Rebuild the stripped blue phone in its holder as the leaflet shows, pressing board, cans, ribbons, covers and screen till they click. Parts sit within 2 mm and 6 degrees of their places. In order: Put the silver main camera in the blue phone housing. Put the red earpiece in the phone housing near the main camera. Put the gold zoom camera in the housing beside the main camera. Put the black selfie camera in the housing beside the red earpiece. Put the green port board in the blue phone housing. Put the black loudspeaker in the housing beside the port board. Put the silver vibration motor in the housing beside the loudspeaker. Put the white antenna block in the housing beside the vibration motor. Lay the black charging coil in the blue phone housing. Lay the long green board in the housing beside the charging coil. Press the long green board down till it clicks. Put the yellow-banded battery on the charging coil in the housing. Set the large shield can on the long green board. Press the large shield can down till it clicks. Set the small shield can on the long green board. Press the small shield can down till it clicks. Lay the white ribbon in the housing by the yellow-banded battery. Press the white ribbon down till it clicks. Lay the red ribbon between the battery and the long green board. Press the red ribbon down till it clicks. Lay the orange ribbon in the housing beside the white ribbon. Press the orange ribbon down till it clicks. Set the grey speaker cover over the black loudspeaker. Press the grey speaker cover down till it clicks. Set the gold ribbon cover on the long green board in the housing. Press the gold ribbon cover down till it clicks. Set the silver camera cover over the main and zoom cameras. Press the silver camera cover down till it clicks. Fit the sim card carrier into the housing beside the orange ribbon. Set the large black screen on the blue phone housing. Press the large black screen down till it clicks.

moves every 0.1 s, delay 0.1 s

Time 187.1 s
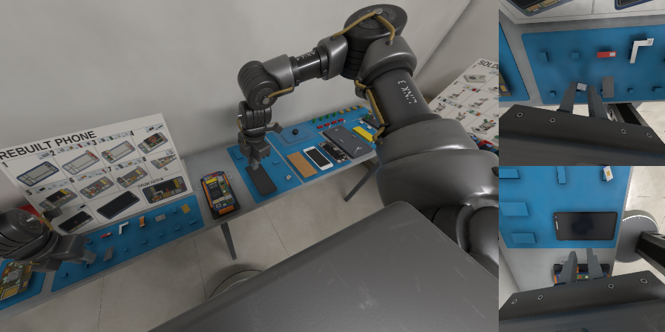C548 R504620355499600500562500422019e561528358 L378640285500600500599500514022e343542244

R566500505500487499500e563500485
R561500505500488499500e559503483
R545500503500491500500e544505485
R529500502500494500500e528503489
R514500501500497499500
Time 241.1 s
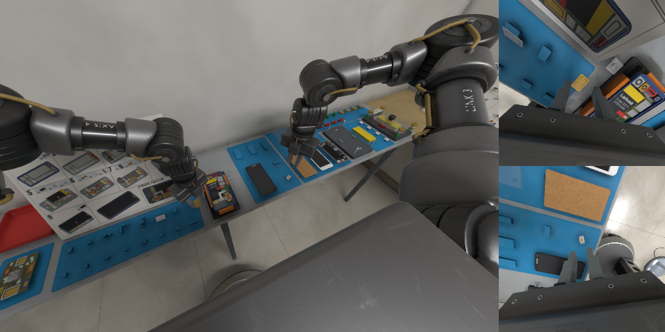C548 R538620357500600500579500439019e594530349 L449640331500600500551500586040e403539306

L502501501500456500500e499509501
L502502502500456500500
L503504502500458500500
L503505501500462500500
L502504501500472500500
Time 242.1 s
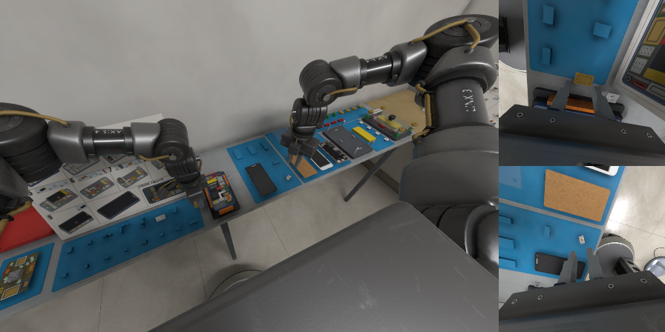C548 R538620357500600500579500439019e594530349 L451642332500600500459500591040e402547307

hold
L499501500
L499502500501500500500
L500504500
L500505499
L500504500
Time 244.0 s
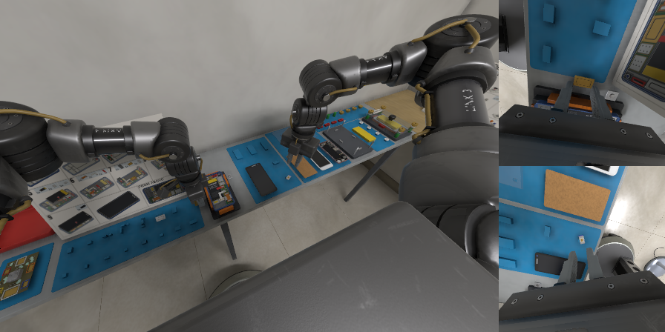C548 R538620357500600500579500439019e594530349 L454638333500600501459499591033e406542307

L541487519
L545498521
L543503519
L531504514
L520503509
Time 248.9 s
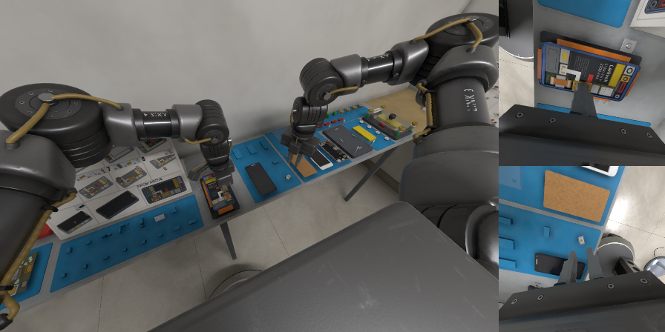C548 R538619357500600500579500439019e594529349 L473635342500600500459500591000e425543311

L501507500
L501509500
L501510500499500500500
L500511500
L500512500
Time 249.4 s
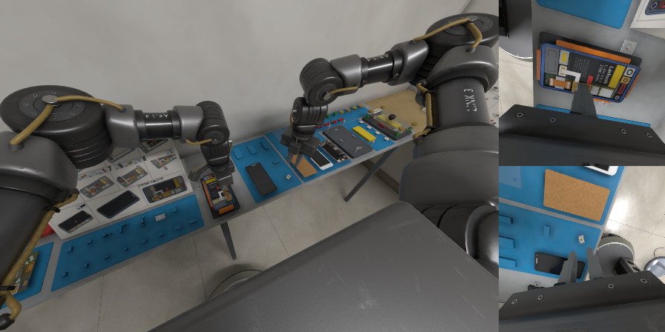C548 R538619357500600500579500439019e594530350 L473635342500600500458500591000e426543312

hold
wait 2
L500507500
L500501499
L498493498500502500500
L495486497500505500536
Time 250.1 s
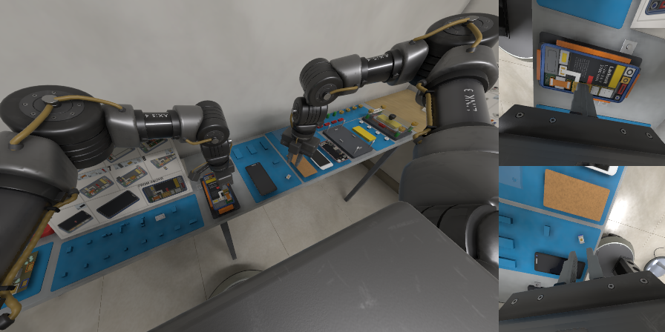C548 R538619357500600500579500439019e594529349 L473635341500600500459500591000e425543311

L486485492500512500500
L476492486500520500500
L464499482500530500500e465486492
L457503478499536500500
L453505475499540500500
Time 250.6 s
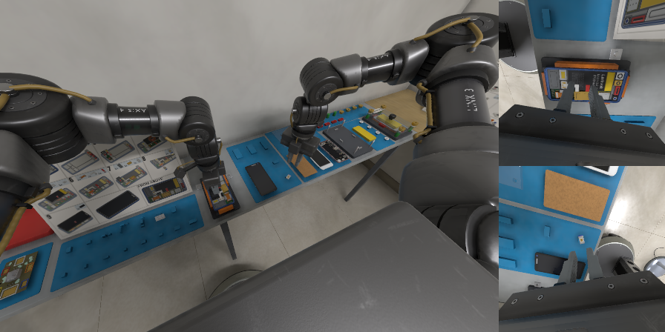C548 R538619357500600500579500439019e594529349 L465631337500600501483500598035e415538309

L453507474500540500500
L452508475500541500500
L453509475500540501500
L453509475499540501500e462494480
L454509476499540500500e465495479
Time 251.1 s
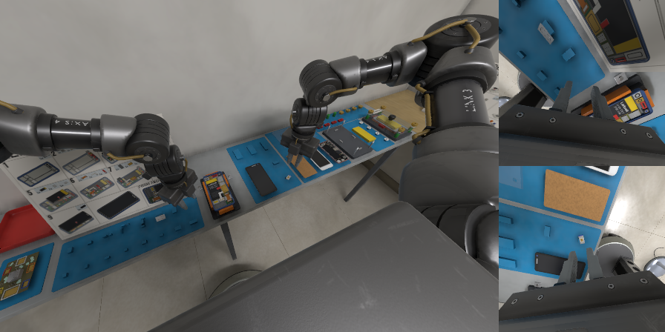C548 R538620357500600500579500439019e594530349 L439636324500600500554500584036e391535300

L456508478499537500500e466495478
L462508480500532500500e471498480
L473506485500524500500
L482504490500516500500
L492501496500508500500
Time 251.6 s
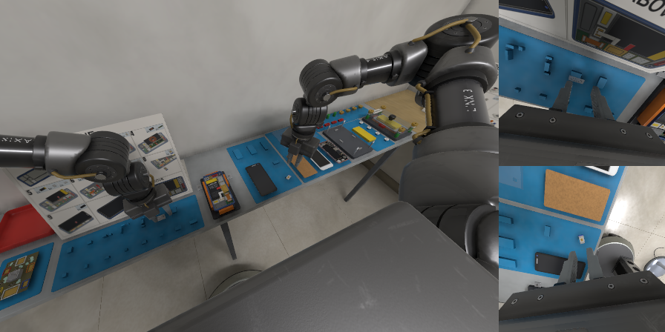C548 R538620357500600500579500439019e594530349 L421639315500600500589500545036e378533291

hold
hold
hold
hold
hold
L501502500499500501500
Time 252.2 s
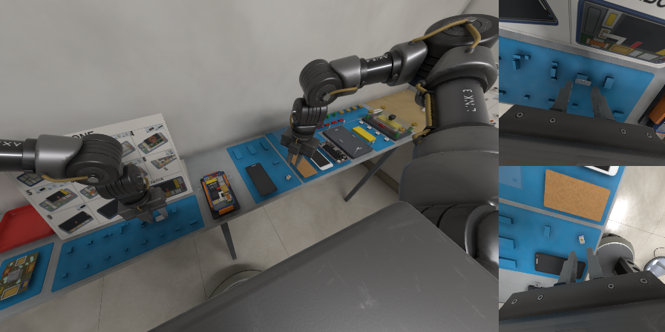C548 R538620357500600500579500439019e594530349 L420639315500600500591500541036e377533291

L501504500
L501507499
L500508499500499501500
L500507499
L500505500
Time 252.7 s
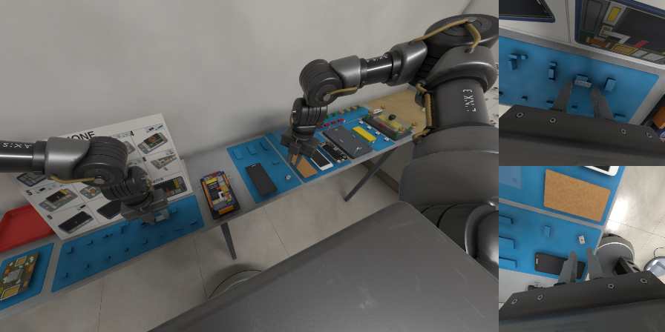C548 R538620357500600500579500439019e594530349 L420642314498600499591502542036e379535292

hold
L500501500
hold
L500500500500500500492
hold
L500500500
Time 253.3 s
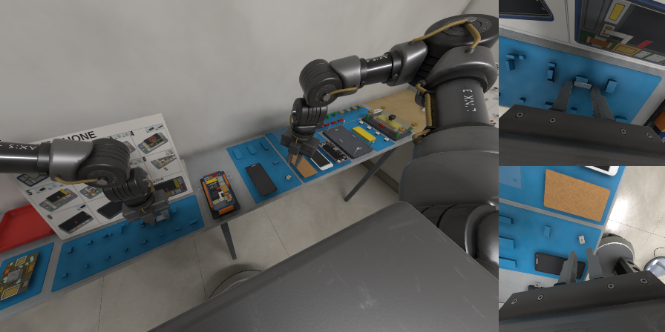C548 R538620357500600500579500439019e594530349 L420643315498600499591502542033e379536293

hold
L500500500500500500497
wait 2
L500496500
L500492500
L500488499
L501487497
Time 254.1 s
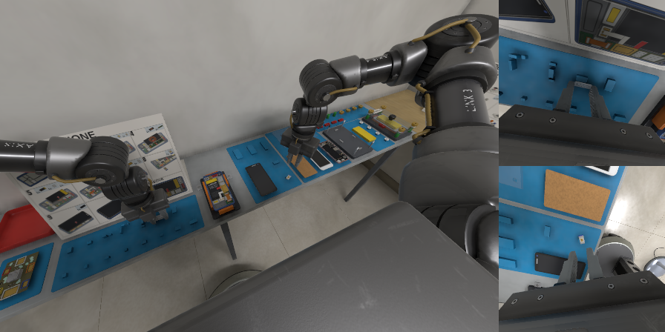C548 R538620357500600500579500439019e594530349 L420640314498600499591502542029e378534292

L502494495
L503504494
L502511493
L502511495500501500500
L501507497
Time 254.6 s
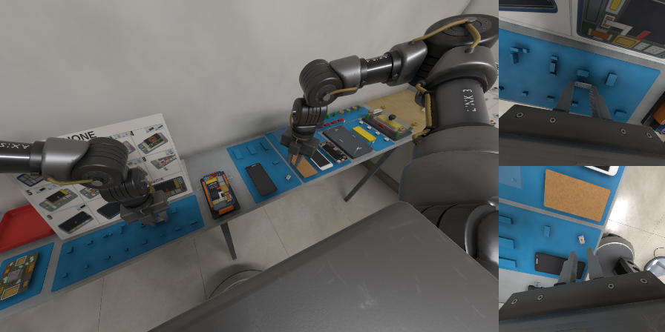C548 R538620357500600500579500439019e594530349 L421641312498600499591502542029e378534292

L501505499
hold
L500501500500500500507
hold
hold
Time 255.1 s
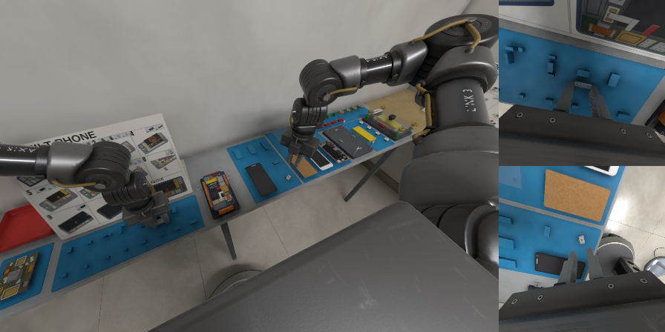C548 R538620357500600500579500439019e594530349 L421643312498600499591502541032e378536293

hold
hold
hold
L500499500
L499494501500500499500
L499489502
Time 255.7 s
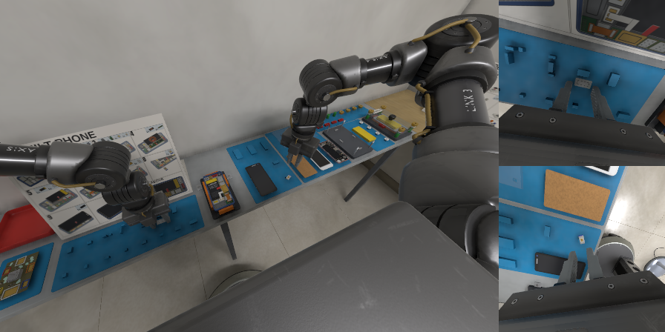C548 R538620357500600500579500439019e594530349 L421642312498600499591502541036e378536292

L497488505501500499500
L497492506501500499500
L497496505
hold
hold
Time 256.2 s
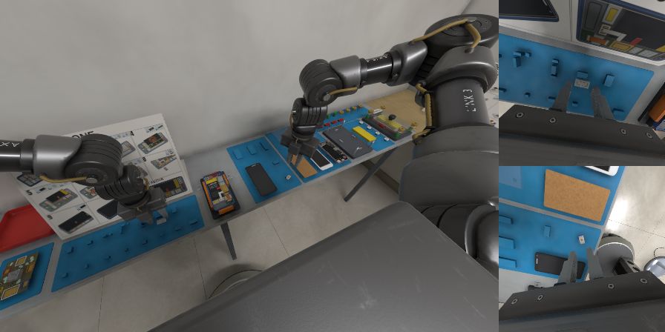C548 R538620357500600500579500439019e594530349 L420638314500600500591500541036e377533290

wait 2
L500503500
L501506500499501501500
L501510500
L500511500e507505506
L500510500500500501500e503504504
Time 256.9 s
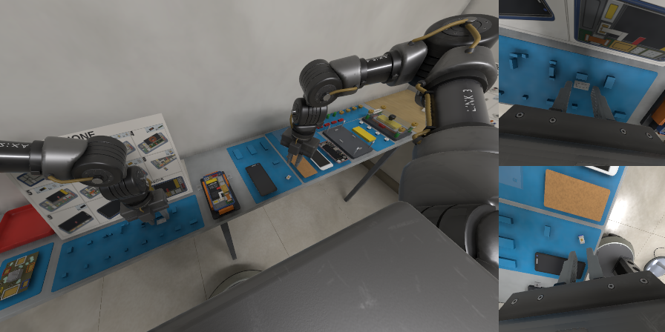C548 R538620357500600500579500439019e594530349 L420642314499600499592502540036e378535292

L500506500
hold
L499501500500501500494
L496501498500502500500
L492501496500504500500
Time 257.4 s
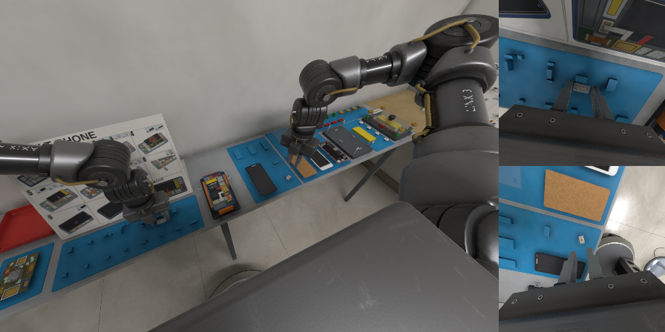C548 R538620357500600500579500439019e593530349 L420643314498600499592502539030e378536293

L488501495500505499500
L489501495501505498500e484506488
L495501498501506497500e486509490
L504501501501507497500e493510496
L512501504501507498500e503507504
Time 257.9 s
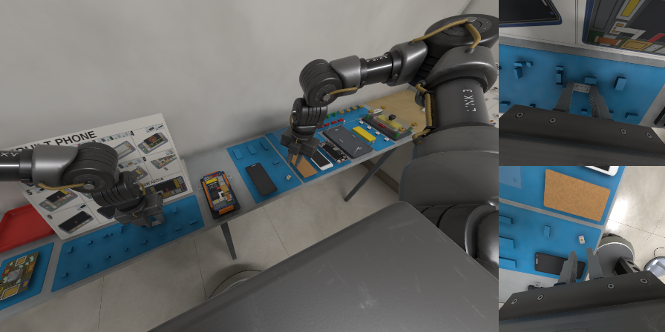C548 R538620357500600500579500439019e594530350 L417643313501600500595499531030e373538289

L516501504500506499500
L518501505500504500500
L519501505
L519501505
L519501505
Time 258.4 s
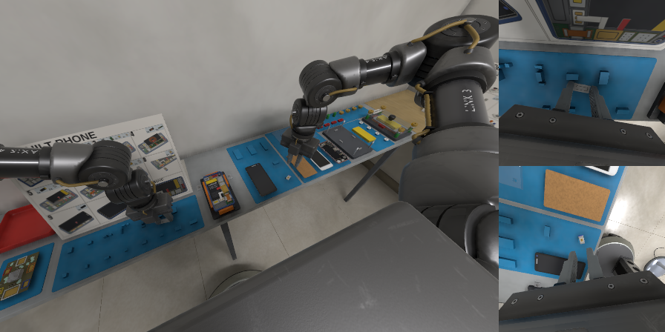C548 R538620357500600500579500439019e594530350 L426643315502600500597498524030e378540293

L519501505
L519501505
L519501505
L519501505
L519501505
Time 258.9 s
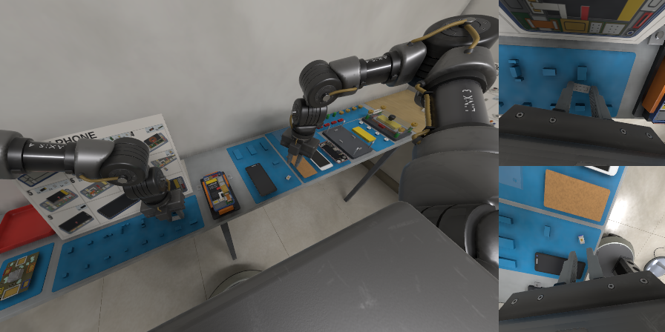C548 R538620357500600500579500439019e594530350 L433643317502600500597498525030e384540297

L520501505
L520501505
L519501505
L518501505
L518501505
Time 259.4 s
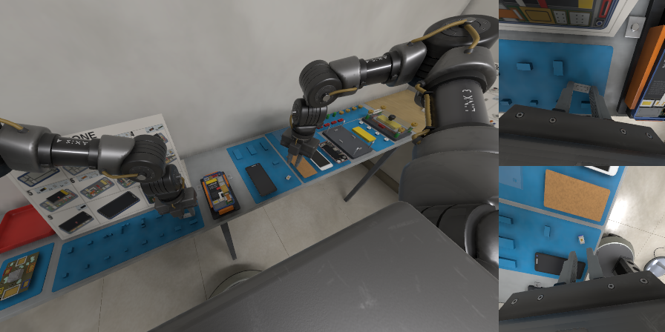C548 R538620357500600500579500439019e594530350 L444643319502600500597498524030e393542302

L519501505
L519501505e516498507
L515501504
L511501503
L506501501
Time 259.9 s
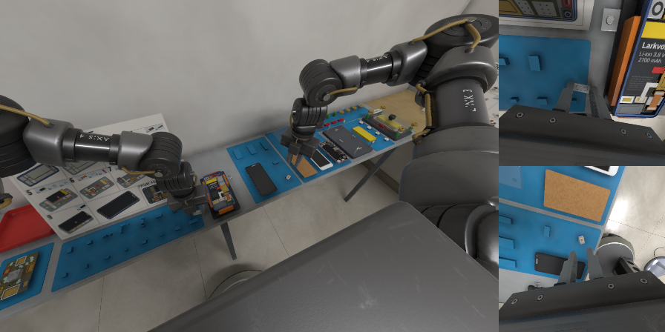C548 R537620357500600500579500439019e593530349 L451643321502600500597498525030e400541305

L503500500500500500505
L500498500500500501500
L500496500
L500492500500499501500
L500490500499498501487
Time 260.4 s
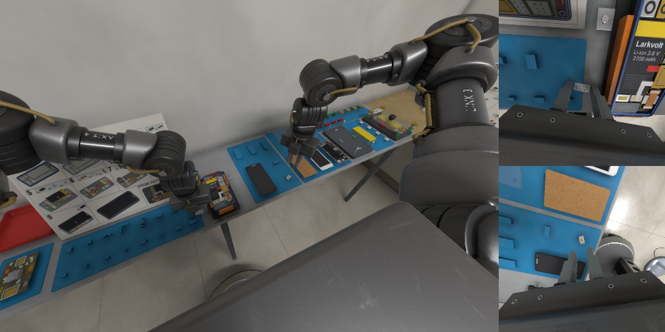C548 R538620357500600500579500439019e594530349 L452642321501600500597499525035e402540306

L501491500499493501500
L502495500500485500500
L503498501500474500500
L503500501500466500500
L503501501500461500500
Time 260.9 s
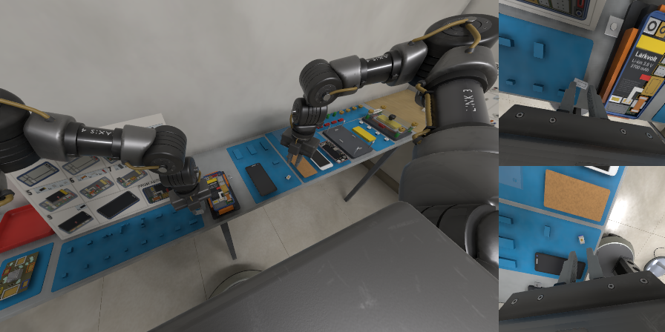C548 R538620357500600500579500439019e594530349 L453639322500600500585500553022e402540306

L504502501500459500500
L504502501500458500500e502508502
L504503501500457500500e503507502
L504503501501457500500
L504504501500458500500
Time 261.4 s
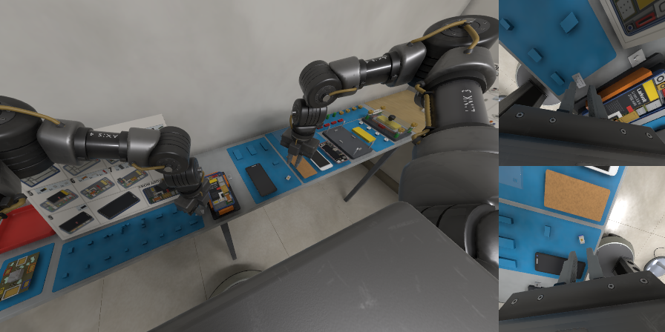C548 R538621357500600500579500439019e594530350 L455641322500600500529500596022e403545307

L504502501500461500500
L503502501500464500500
L502502500500474500500e504499501
L502501500500483500500e505491501
L501500500500492500500
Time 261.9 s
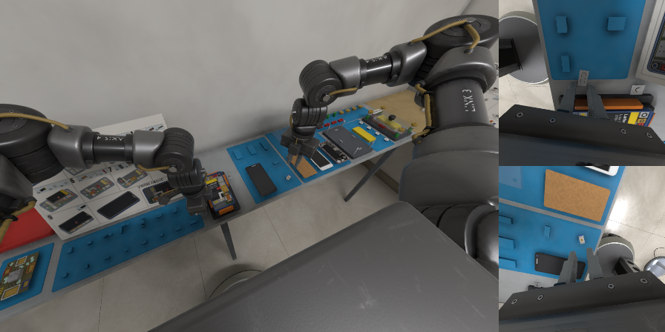C548 R538620357500600500579500439019e594530349 L456642323500600500478500598022e404546307

hold
hold
hold
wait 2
L500501500
L499502500
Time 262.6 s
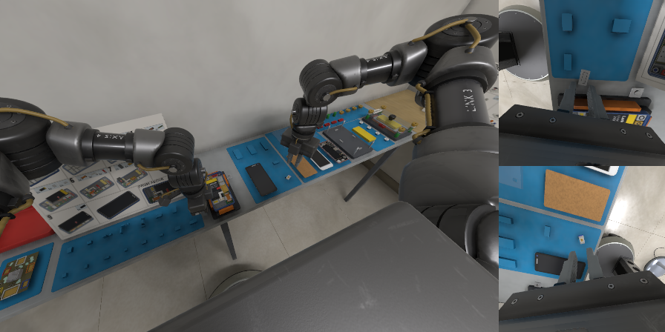C548 R538620357500600500579500439019e594530349 L456642323500600500476500597022e404545307

L499504500500499500500
L500505500
L500504500
L500503500
hold
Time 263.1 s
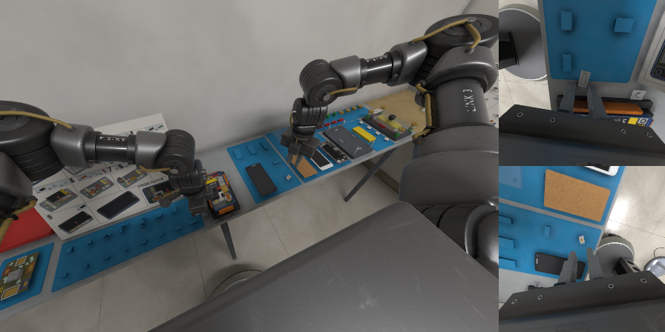C548 R538620357500600500579500439019e594530349 L456643323500600500475500597022e404547307

hold
hold
L500500499500500500492
hold
hold
hold
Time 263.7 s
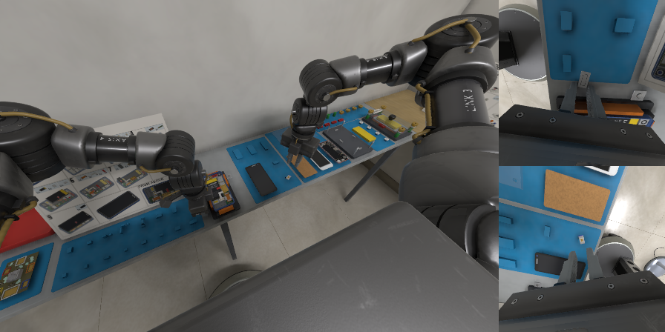C548 R538620357500600500579500439019e594530349 L456644323500600500475500597016e404547307

L500500500500500500497
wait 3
L500495500
L500489501
L500480504
L501474510500499500500e502477498
L503476522500497500500
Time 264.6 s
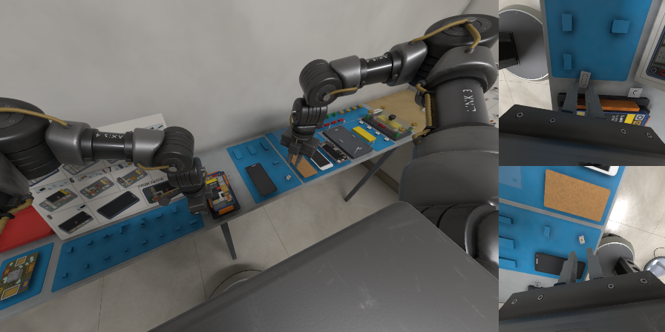C548 R538620357500600500579500439019e594530349 L456640323500600500475500597015e404544307

L505483534500495500500
L506493546500493500500
L506499553500492500500
L506503553500492500500
L505504547501493500500
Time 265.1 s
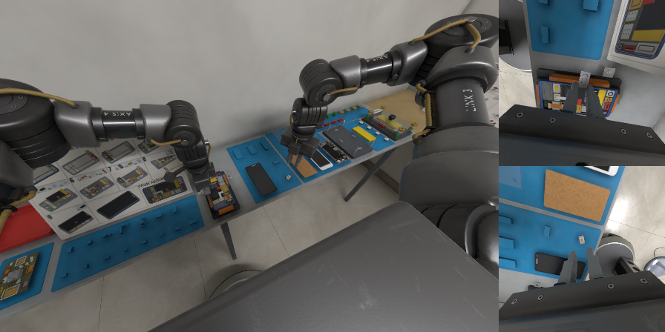C548 R538620357500600500579500439019e594530349 L459633343500600499465501594015e416541309

L504503534501495500500
L502503521501497500500
L501501510
hold
hold
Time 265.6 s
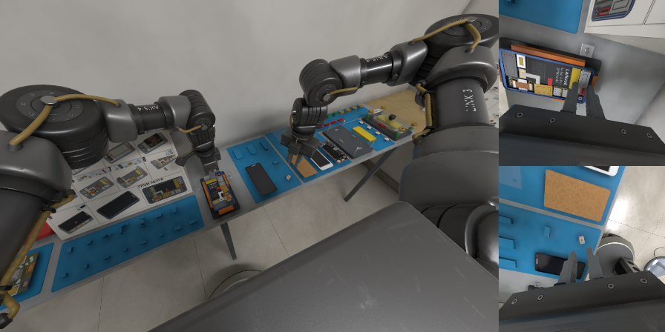C548 R538620357500600500579500439019e594530349 L461634356500600500459500591015e424543311

hold
hold
L500501500501500499500
L500502500501501498500
L500503500501501498500
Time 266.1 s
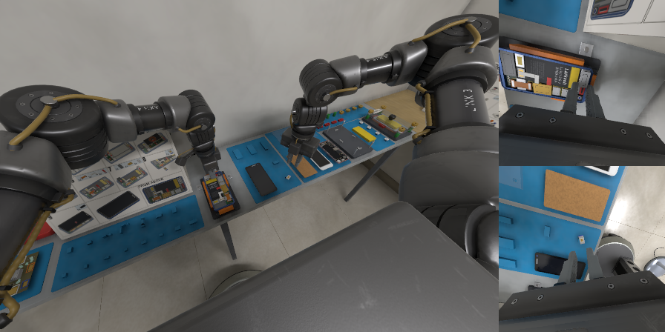C548 R538620357500600500579500439019e594530349 L461634356501600501459500591015e423543311

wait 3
L500500499
hold
hold
L500500500
hold
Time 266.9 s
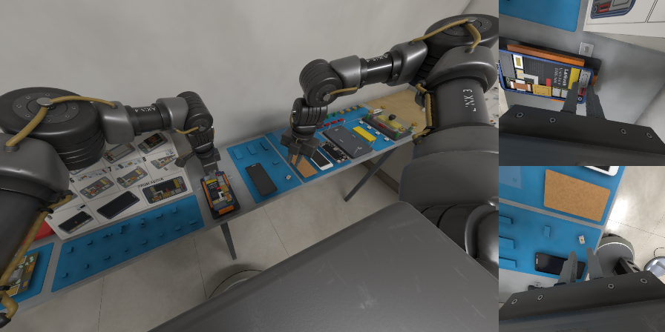C548 R538620357500600500579500439019e594530349 L461635356502600501460500592015e422544311

hold
hold
L500500499
hold
L500500499500500500505
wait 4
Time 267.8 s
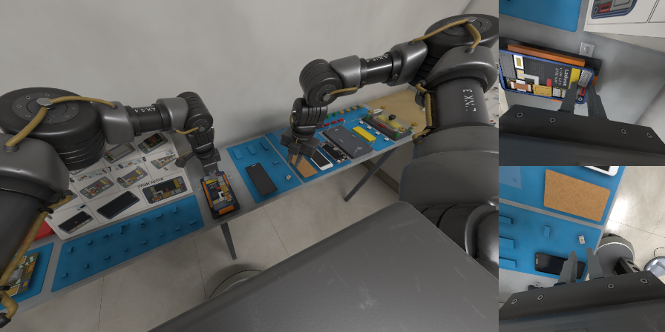C548 R538620357500600500579500439019e594530349 L461635355502600501460500592020e422544311

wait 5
L500498500
L498497499500501500480
L492497495499506501500
L486498490499510503500
L488499491499508502500
hold
